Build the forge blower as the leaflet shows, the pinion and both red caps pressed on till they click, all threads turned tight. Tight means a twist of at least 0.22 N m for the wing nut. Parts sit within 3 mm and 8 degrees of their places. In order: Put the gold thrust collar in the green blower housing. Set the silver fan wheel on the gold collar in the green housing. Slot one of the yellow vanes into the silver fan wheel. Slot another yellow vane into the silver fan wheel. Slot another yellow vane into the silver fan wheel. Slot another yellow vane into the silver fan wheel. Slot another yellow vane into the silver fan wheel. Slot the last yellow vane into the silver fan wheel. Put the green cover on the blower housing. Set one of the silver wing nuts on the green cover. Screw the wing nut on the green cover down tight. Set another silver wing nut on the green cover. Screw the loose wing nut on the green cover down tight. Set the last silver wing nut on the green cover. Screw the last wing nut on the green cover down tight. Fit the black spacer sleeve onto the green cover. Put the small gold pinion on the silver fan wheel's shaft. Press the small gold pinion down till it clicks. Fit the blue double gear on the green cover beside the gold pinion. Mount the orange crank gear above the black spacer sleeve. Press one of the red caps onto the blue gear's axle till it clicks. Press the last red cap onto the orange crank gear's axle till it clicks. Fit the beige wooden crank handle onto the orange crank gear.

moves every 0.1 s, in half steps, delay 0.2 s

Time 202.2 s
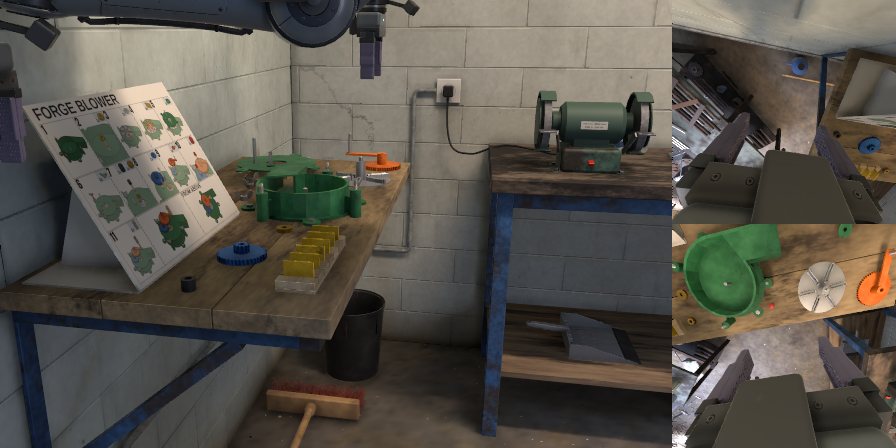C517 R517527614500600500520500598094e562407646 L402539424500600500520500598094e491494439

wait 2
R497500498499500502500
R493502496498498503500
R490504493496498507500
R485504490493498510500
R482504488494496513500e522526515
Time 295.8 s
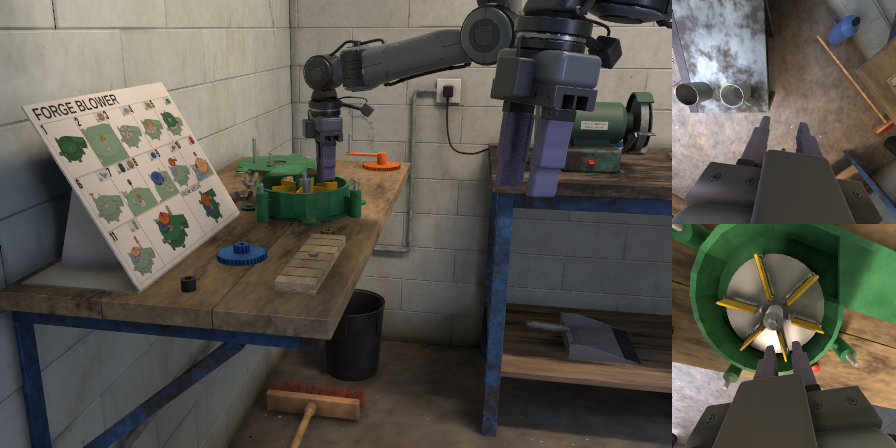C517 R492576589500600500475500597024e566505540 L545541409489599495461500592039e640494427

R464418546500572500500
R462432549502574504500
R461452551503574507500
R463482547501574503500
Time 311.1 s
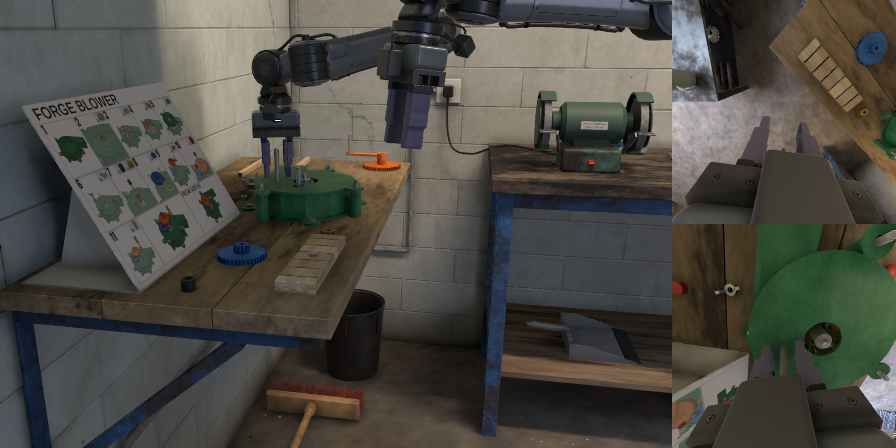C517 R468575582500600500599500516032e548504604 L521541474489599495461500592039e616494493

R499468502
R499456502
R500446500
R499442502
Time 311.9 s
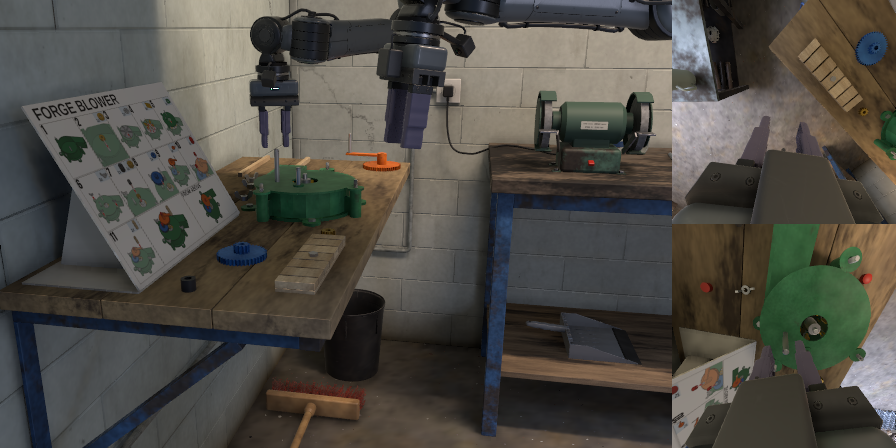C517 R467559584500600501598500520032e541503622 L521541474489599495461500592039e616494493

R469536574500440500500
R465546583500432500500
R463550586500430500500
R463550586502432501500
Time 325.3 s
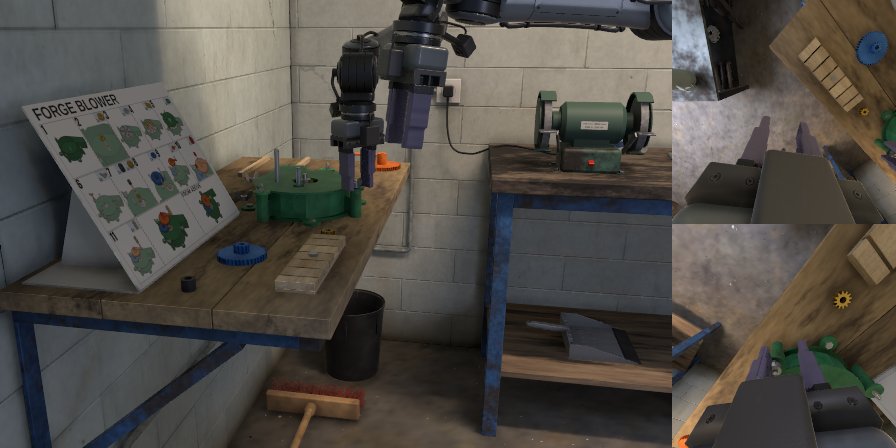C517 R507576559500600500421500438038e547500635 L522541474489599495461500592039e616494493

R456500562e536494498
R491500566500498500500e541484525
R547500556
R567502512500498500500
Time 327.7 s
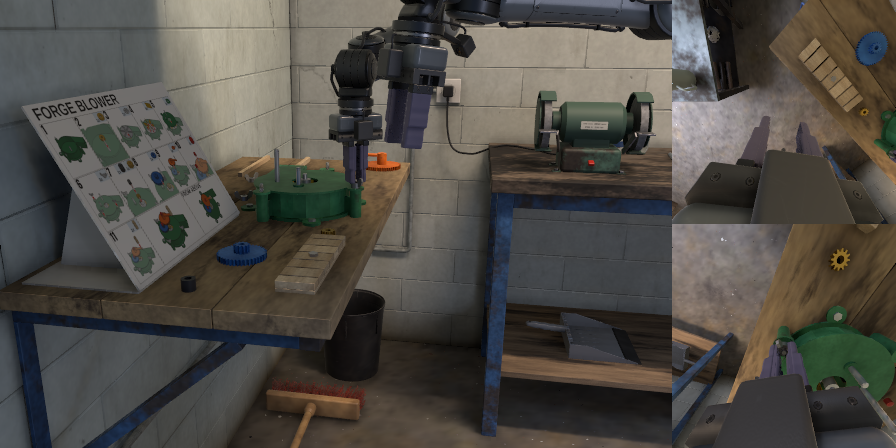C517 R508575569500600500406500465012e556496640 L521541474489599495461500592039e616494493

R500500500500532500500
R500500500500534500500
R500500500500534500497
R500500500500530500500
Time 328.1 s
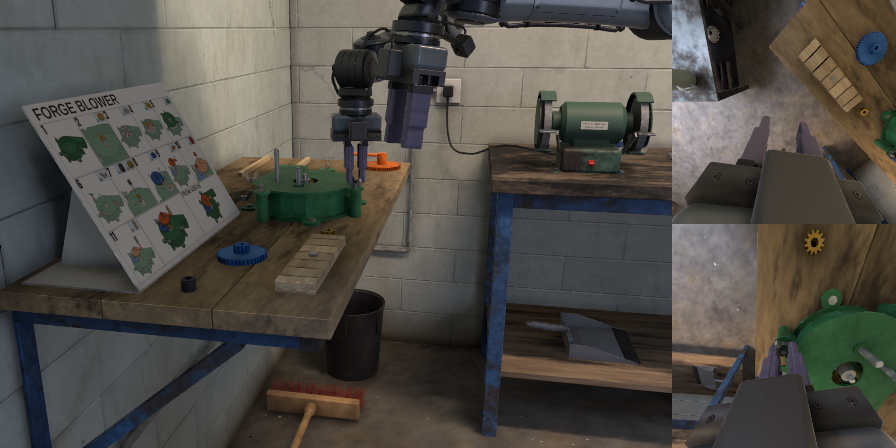C517 R508575569500600500400500493014e558495640 L521541474489599495461500592039e616494493

R500500500500522500500
hold
hold
hold
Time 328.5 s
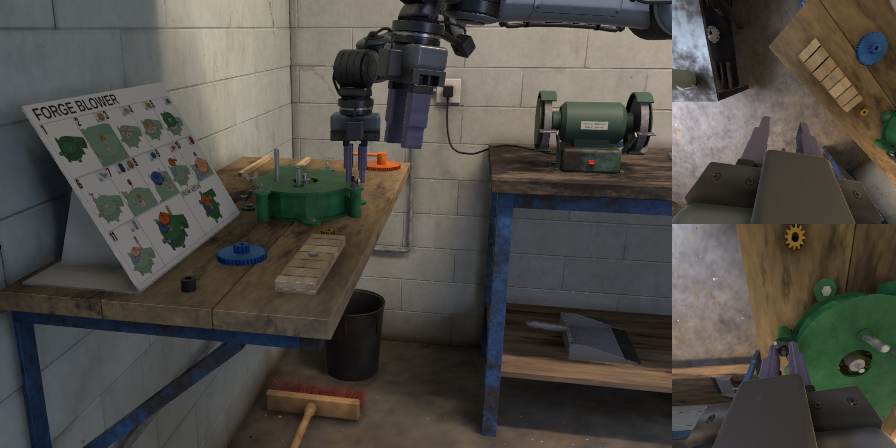C517 R508575569500600500400500509015e559495639 L521541474489599495461500592039e616494493

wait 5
R500500500500504500517
hold
hold
hold
hold
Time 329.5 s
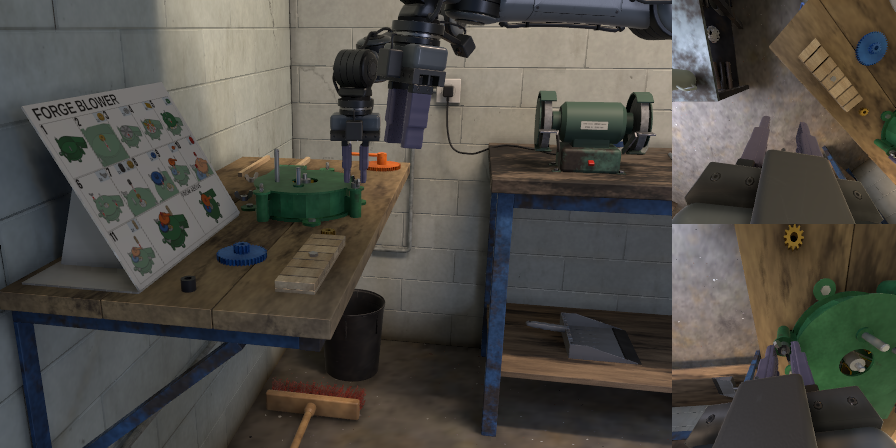C517 R508575569500600500401500510028e559495639 L521541474489599495461500592039e616494493

hold
R500496500
R500488500
R500476500
R495460504
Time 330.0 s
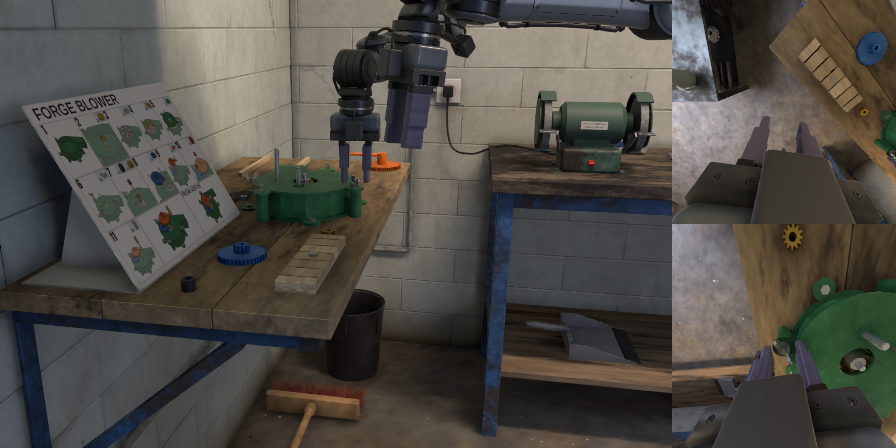C517 R508575569500600500401500511032e559495639 L521541474489599495461500592039e616494493

R488450514500504500500
R474450531500508500500
R459462550500512500500
R442480567500516500500
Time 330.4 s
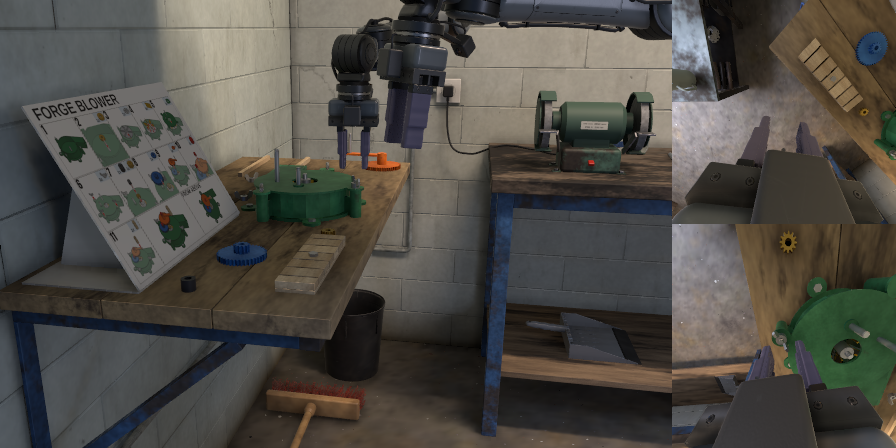C517 R506567570500600500401500512032e562494639 L521541474489599495461500592039e616494493

R433494580500518500500
R432500587502520501500
R430502588502520501500
R428500589502520501500
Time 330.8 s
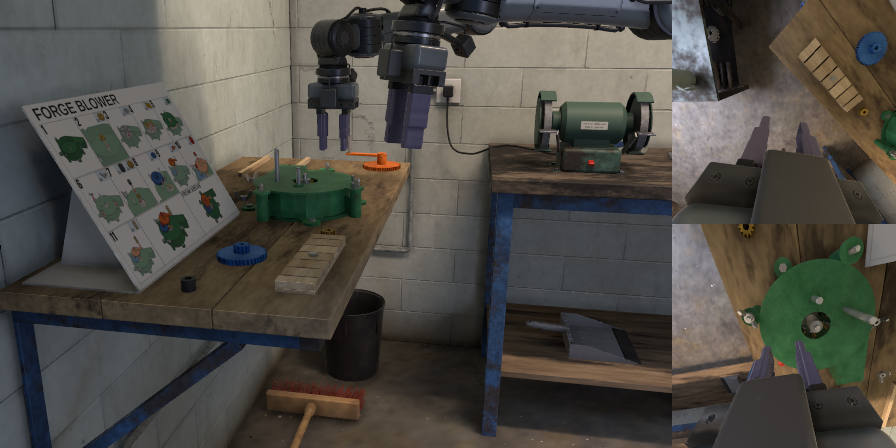C517 R495561584500600499403500523032e575494625 L521541474489599495461500592039e616494493

R427500586502522501500
R427500586502522501500
R427502586502520501500
R427506583502520501500
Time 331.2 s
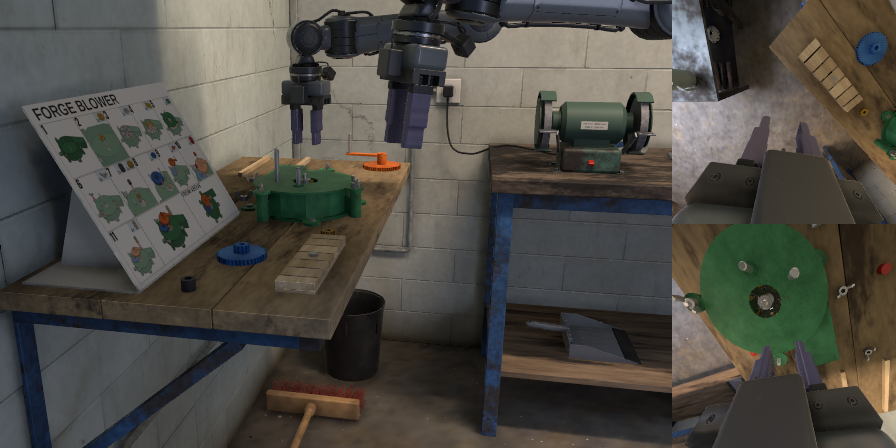C517 R480561603500600499408500539032e570498607 L521541474489599495461500592039e616494493

R428516584500520500500
R432530582500518500500
R437544575502518501500
R439556572502518501500
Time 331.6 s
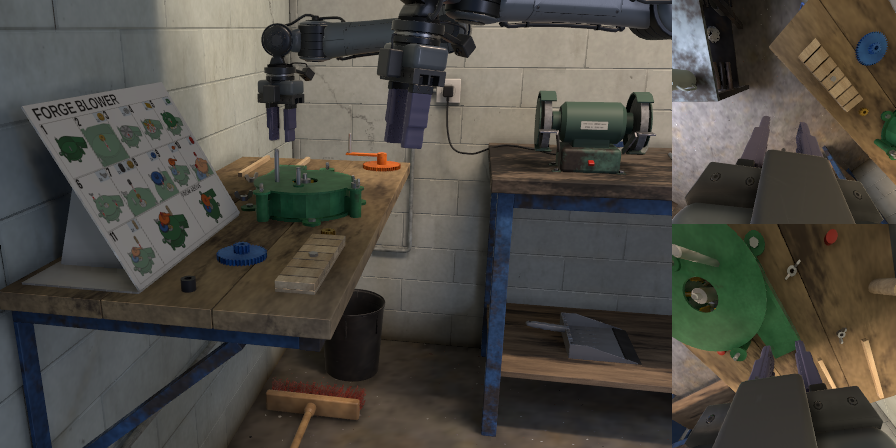C517 R465563622500600499415501552032e553503602 L521541474489599495461500592039e616494493

R441560569502516501500
R447556563502514501500
R457546553502512501500
R470534537502508501500
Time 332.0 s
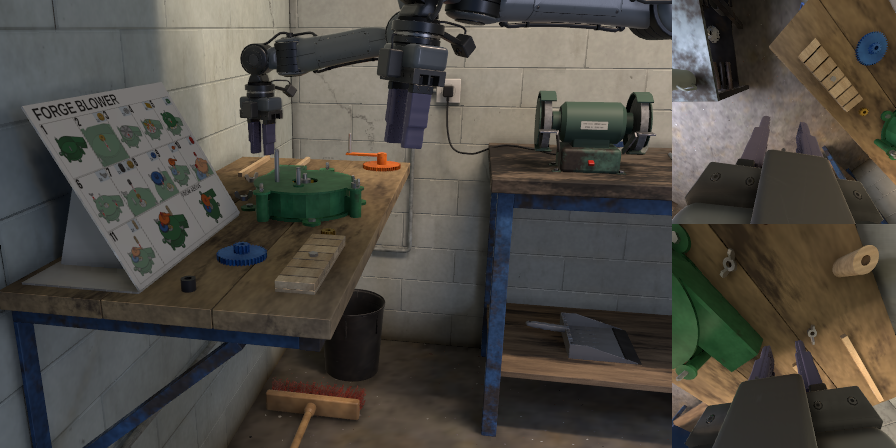C517 R452575638500600499422501563032e536505609 L521541474489599495461500592039e616494493

R481520521502506501500
R493508507
R499502502500500500500
hold
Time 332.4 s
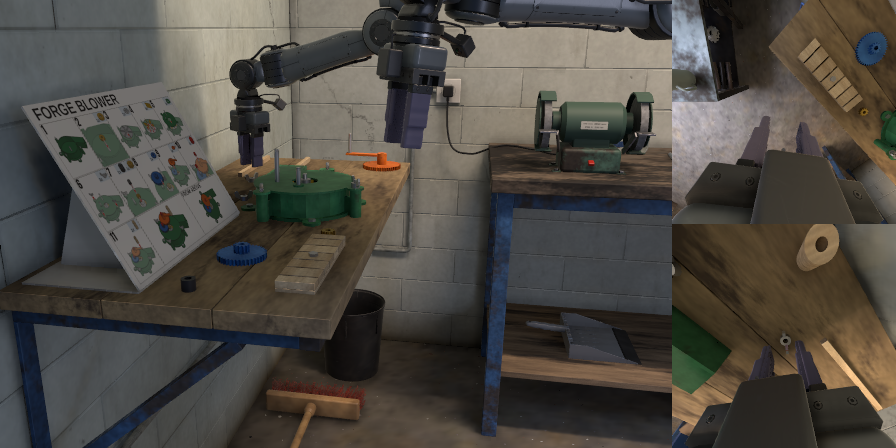C517 R445583647500600500427500568032e526504614 L521541474489599495461500592039e616494493

R500498500
hold
hold
hold
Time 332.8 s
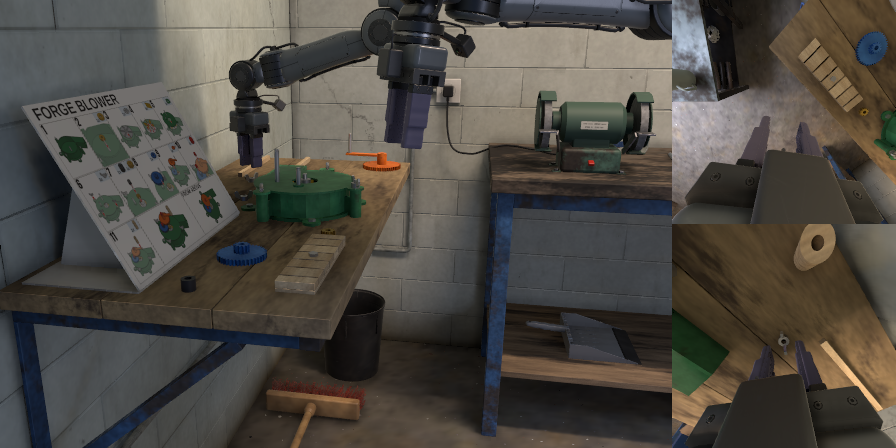C517 R445583647500600500427500568032e526504615 L521541474489599495461500592039e616494493

R500506500
R498514499
R499522497
R499530497
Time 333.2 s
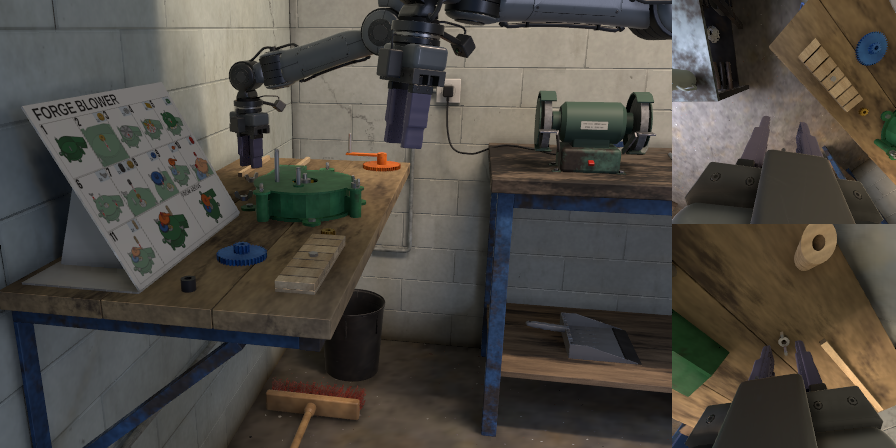C517 R445584647500600500427500568032e526504615 L521541474489599495461500592039e616494493

R500532500e489500498
R500528500e491500496
R500520500e494500501
R499510502e498498503
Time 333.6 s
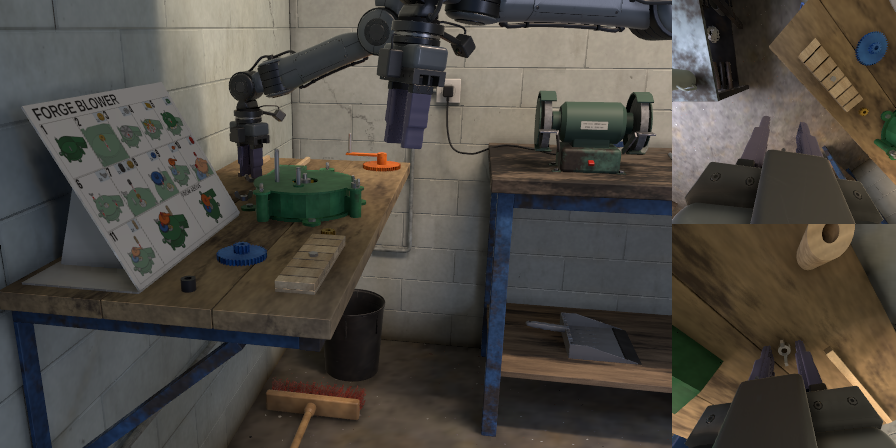C517 R445590647500600500427500568032e524503615 L521541474489599495461500592039e616494493

hold
hold
hold
hold
R500500500500500500468
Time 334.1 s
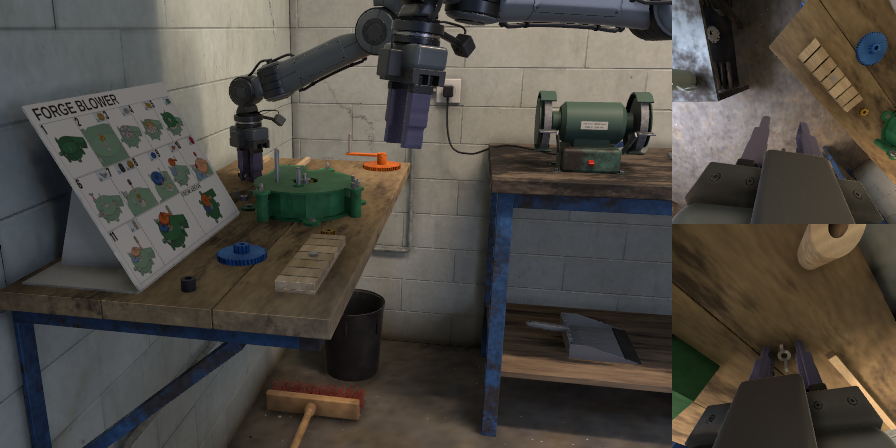C517 R445592647500600500427500568032e523503615 L521541474489599495461500592039e616494493

hold
hold
hold
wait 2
R501496498
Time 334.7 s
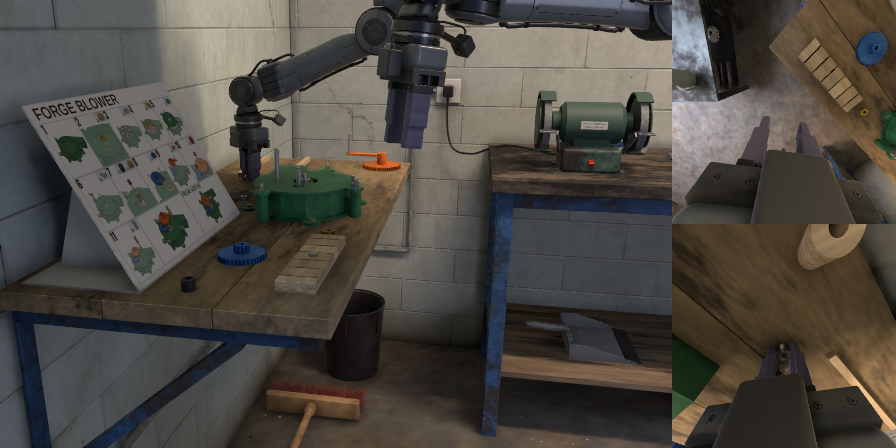C517 R445592647500600500427500568017e523503615 L521541474489599495461500592039e616494493

R501488498
R502472489500498500500
R504454476500494500500
R509440458500488500500
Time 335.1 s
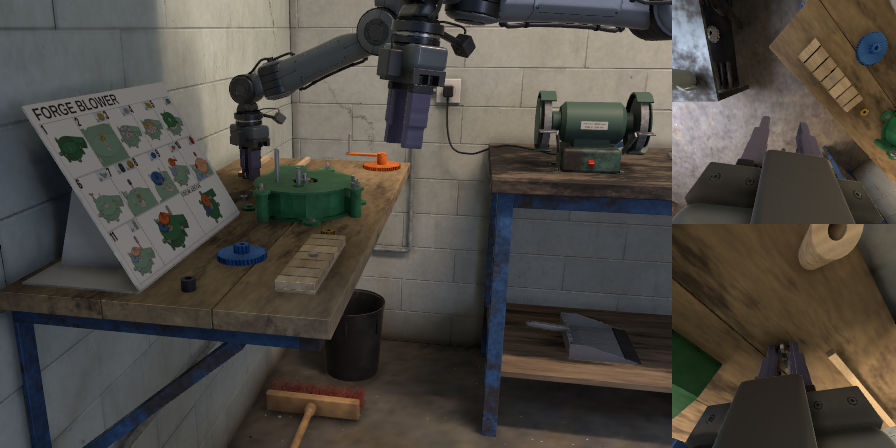C517 R445590646500600500427500568017e524503615 L521541474489599495461500592039e616494493

R514432440500484500500
R515426428500482500500
R515424421500478500500
R515424421500478500500
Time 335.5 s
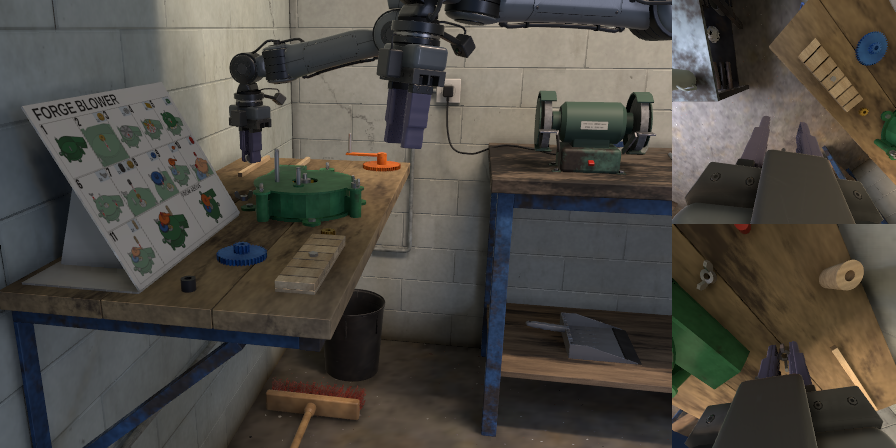C517 R447576636499600500421499561017e532505611 L521541474489599495461500592039e616494493

R516426419498478499500
R517434415498476499500
R519448409498474499500
R520470403501474498500
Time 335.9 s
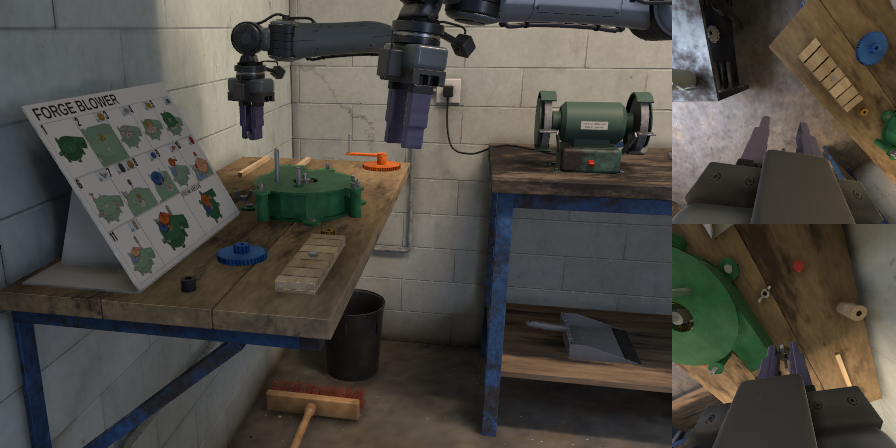C517 R451560618499600500412499547017e540505607 L521541474489599495461500592039e616494493

R519490397500472500500
R519508397498472499500
R519524397498472499500
R519540401500472500500
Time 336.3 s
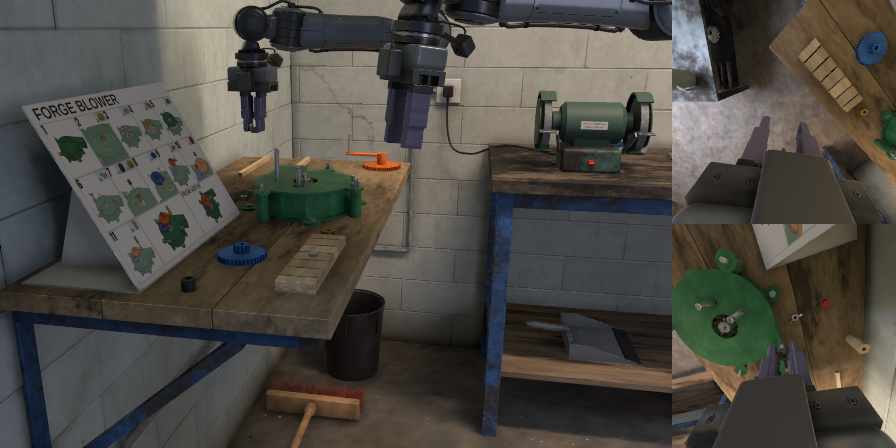C517 R455554597499600501404499527017e545504607 L521541474489599495461500592039e616494493

R519550404500474500500
R517554408497476501500
R514550415497476501500
R513540434500482500500
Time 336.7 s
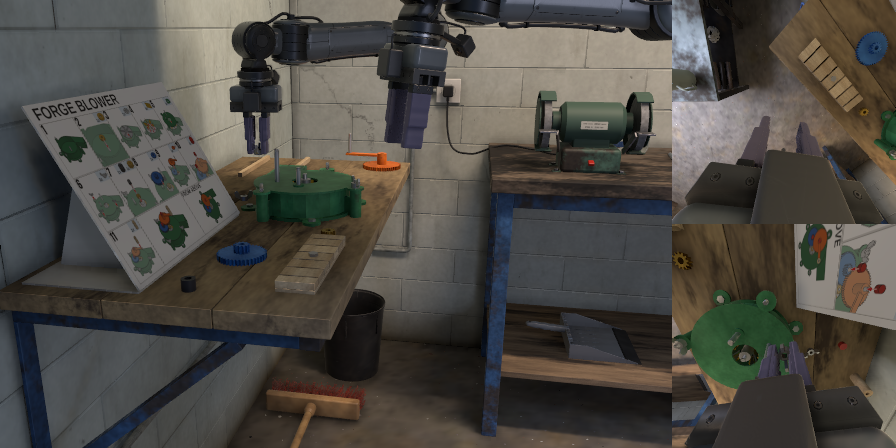C517 R459564575500600501400500507017e543505610 L521541474489599495461500592039e616494493

R509528455500488500500
R505516475497492501500
hold
R500500500500500500500
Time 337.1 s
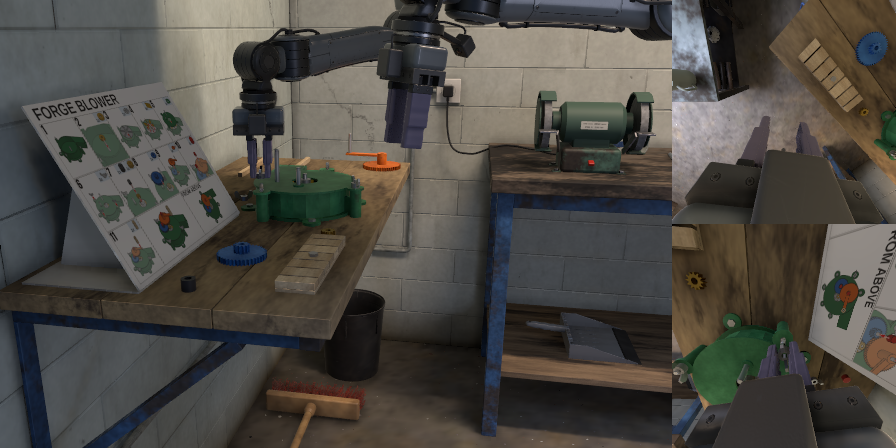C517 R461572562500600501400500495017e537505610 L521541474489599495461500592039e616494493

hold
R498500499
hold
hold
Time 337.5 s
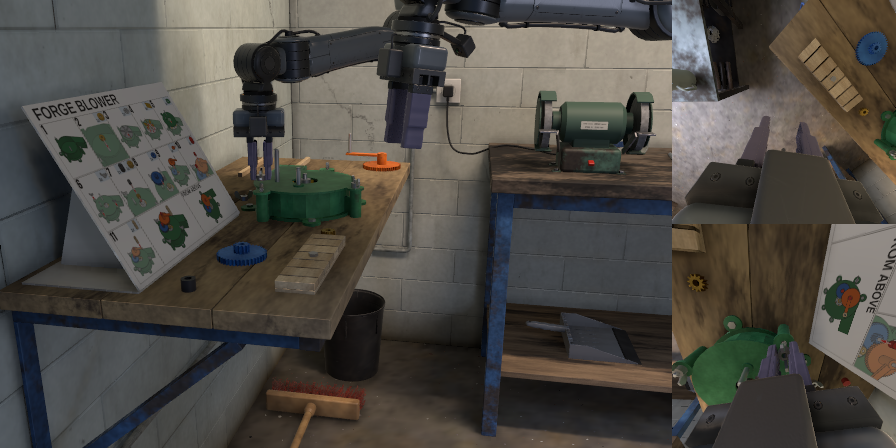C517 R462572561499600500400499494017e537505610 L521541474489599495461500592039e616494493

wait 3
R500502500
R500504500
R500506500
R500508500
R500510500
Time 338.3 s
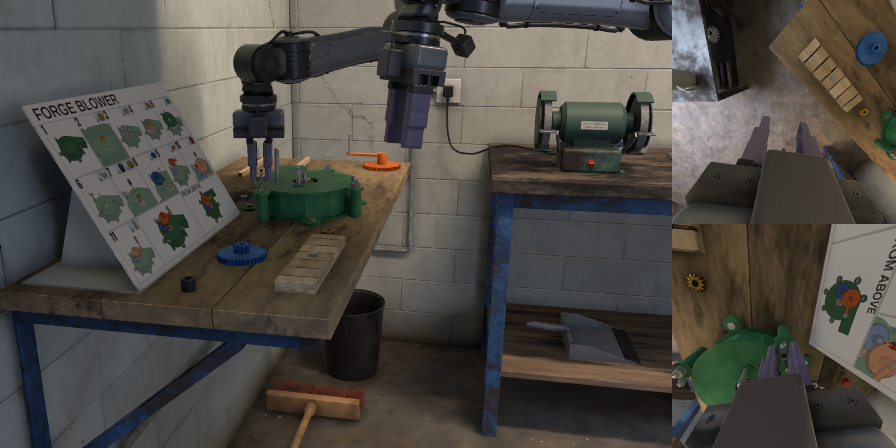C517 R462572561499600500400499494017e537505609 L521541474489599495461500592039e616494493

R500508500
R500508500
R500510500
R500510500
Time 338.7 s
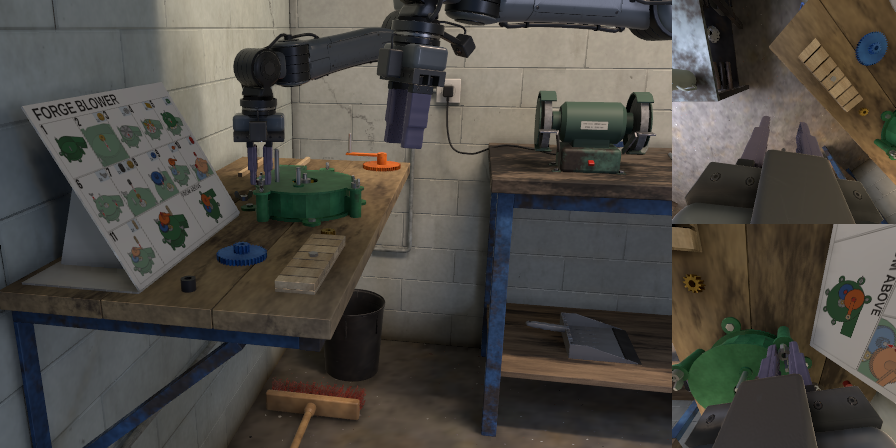C517 R462574561499600500400499494017e537505610 L521541474489599495461500592039e616494493

R500508500
hold
hold
R500500500
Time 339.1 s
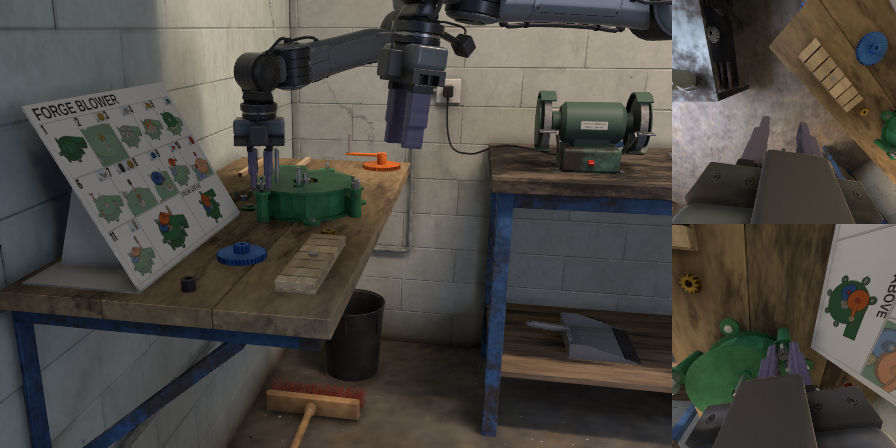C517 R462576561500600500400500494017e536505610 L521541474489599495461500592039e616494493

hold
hold
hold
R500500500500500500521
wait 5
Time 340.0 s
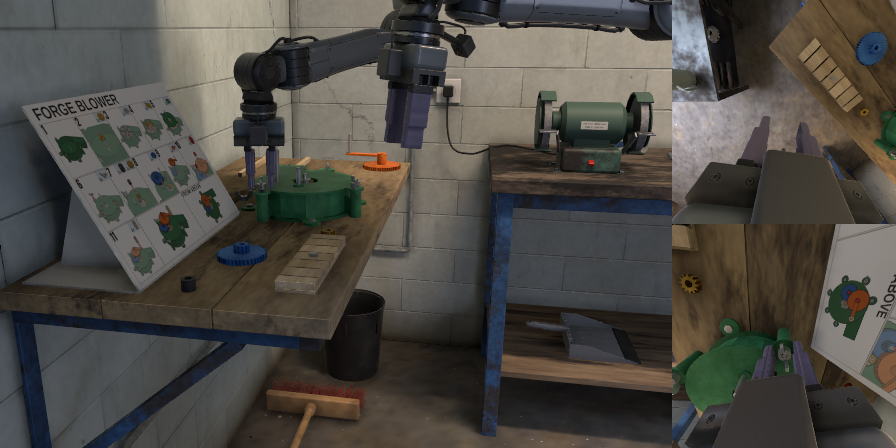C517 R462576561500600500400500494034e536505610 L521541474489599495461500592039e616494493

R498498489
R492496458
R474496446
R442496475
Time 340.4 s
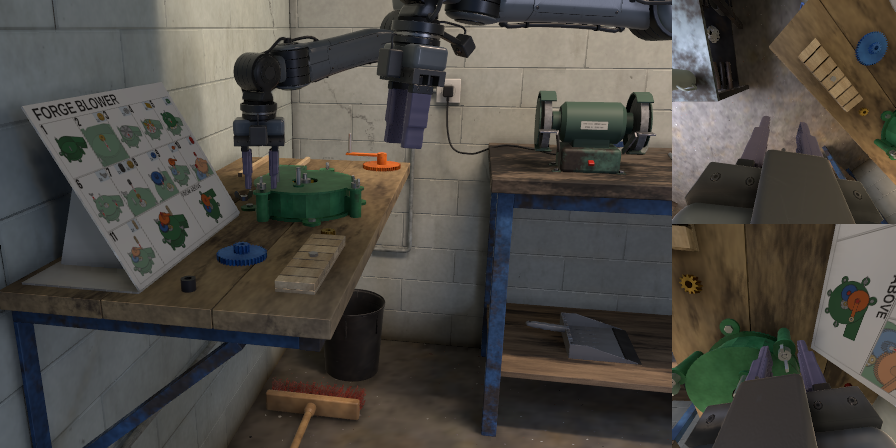C517 R462576560500600500400500494038e536505609 L521541474489599495461500592039e616494493

R431498523
R453498572498498499500
R498500588
R548502569
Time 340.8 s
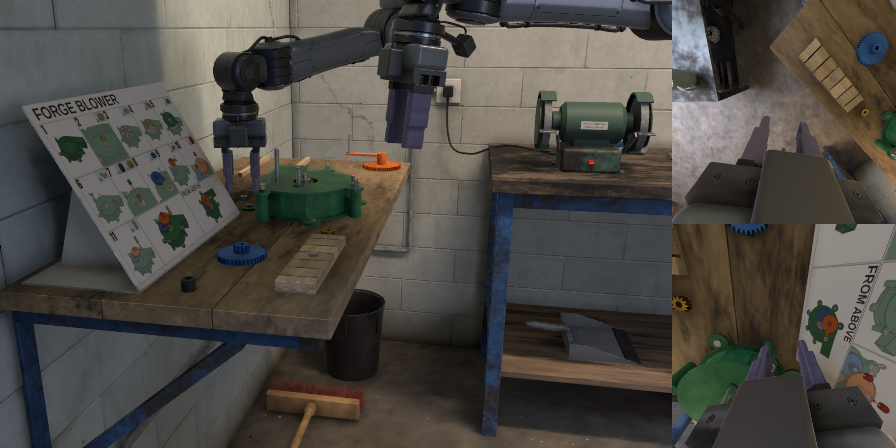C517 R452575556500600500400500494038e526504604 L521540474489599495461500592039e616494493

R570502518502498501500
R556502461
R528502427
R495500422500498500500
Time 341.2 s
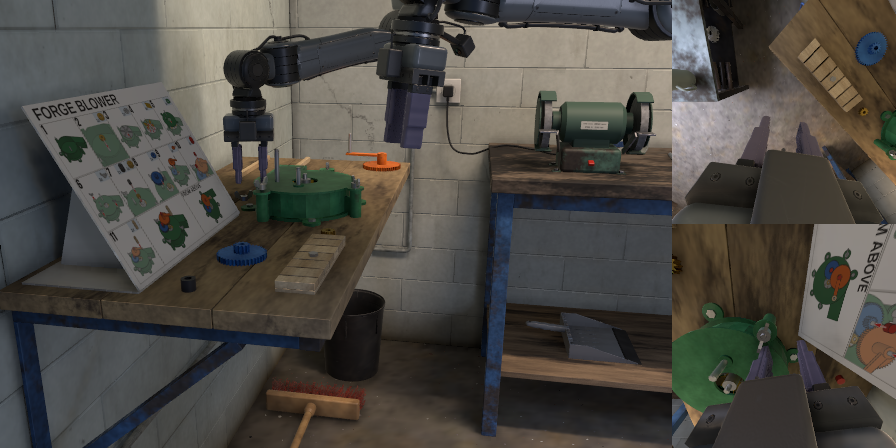C517 R458575568500600500400500493037e536505610 L521541474489599495461500592039e616494493

R471500444
R443500481
R437498518
R457498563500498500500
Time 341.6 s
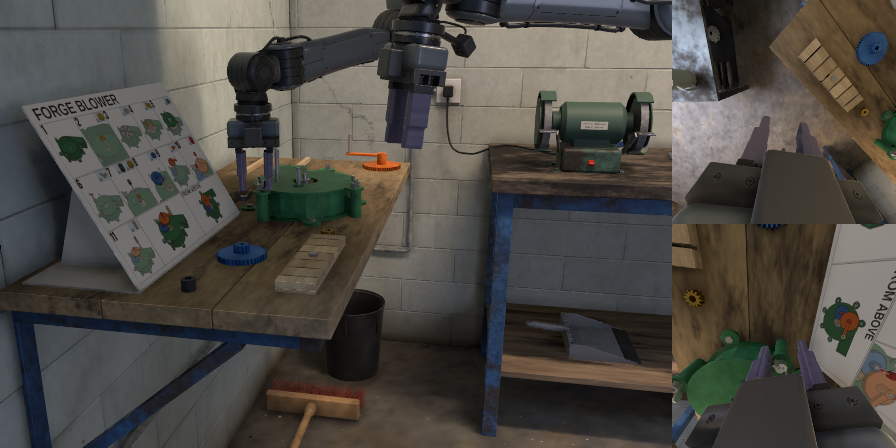C517 R459576554500600500400500492038e530505606 L522541474489599495461500592039e616494493

R492502586500498500500
R520502570
R542500531500498500500
R554502503
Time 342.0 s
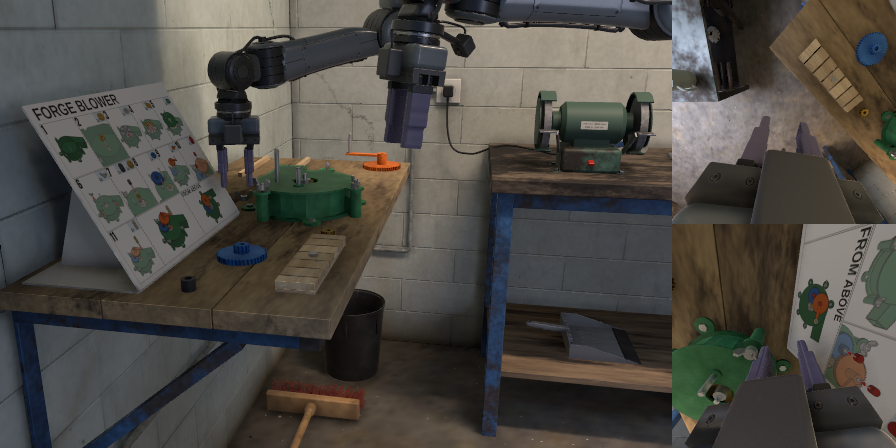C517 R450576565500600500400500491037e528504606 L521540474489599495461500592039e616494493

R551502474
R535502434
R504500413500498500500
R465500430
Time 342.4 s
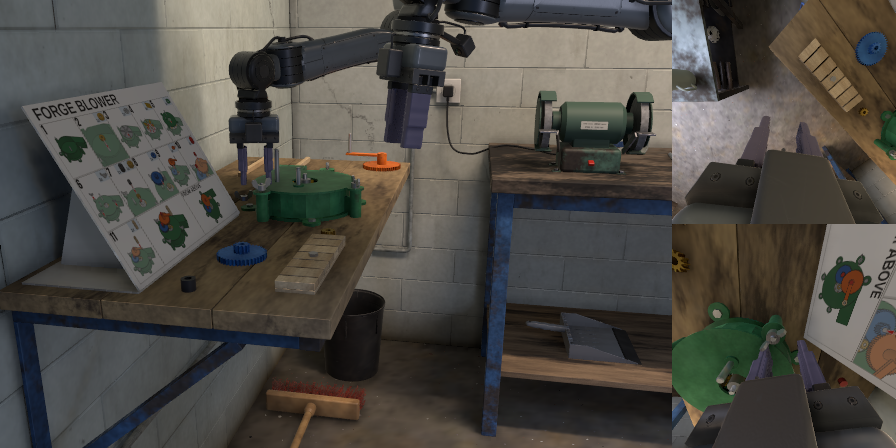C517 R460576566500600500400500491037e536505610 L521541475489599495461500592039e616494493

R442498475500498500500
R446498512
R463498537
R482500570
